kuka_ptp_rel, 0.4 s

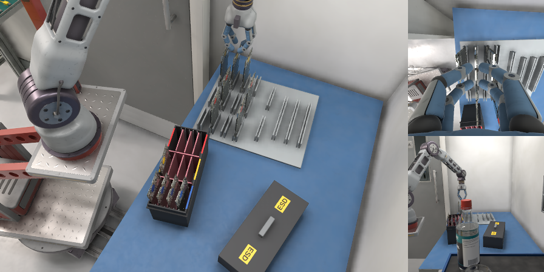R joints -38 31 93 0 56 52, 753 365 195, 0 0 -100, 97 -23 0, 10, tips 18 -13 146, 18 13 147, -18 13 147, -18 -13 147. Torso joints 384. Base. Camera 763 -469 916, -8 54 -84, 99 14 0

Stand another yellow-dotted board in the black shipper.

PTP_REL {A1 -0.02, A2 0.39, A3 0.07, A4 0.00, A5 -0.45, A6 0.02}
GRIP(9.8)
